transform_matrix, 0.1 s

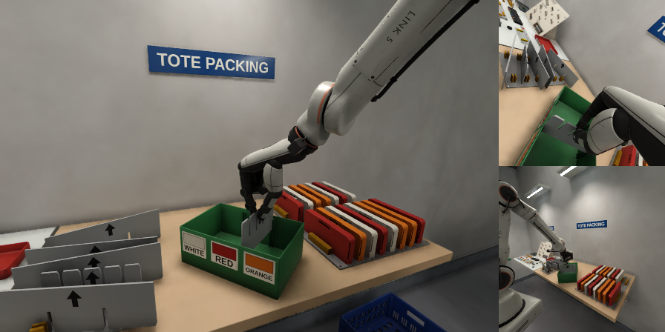R 624 4 146, 10 -4 -99, 96 25 9, 0, tips 22 56 176, 25 75 178, 9 64 89, -15 61 79, -31 60 72. Base. Camera 220 375 395, 74 -63 -24, -64 -77 2
matrix: -0.247 0.964 0.103 0.624 0.967 0.252 -0.035 0.004 -0.060 0.091 -0.994 0.146; gripper: 0.000; thumb: 0.022 0.056 0.176; index: 0.025 0.075 0.178; middle: 0.009 0.064 0.089; ring: -0.015 0.061 0.079; little: -0.031 0.060 0.072
base: 0.000 0.000 0.000

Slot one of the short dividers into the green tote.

matrix: -0.246 0.963 0.106 0.624 0.967 0.251 -0.036 0.003 -0.061 0.093 -0.994 0.121; thumb: 0.025 0.070 0.171; index: 0.026 0.060 0.172; ring: -0.015 0.062 0.079; little: -0.030 0.059 0.073
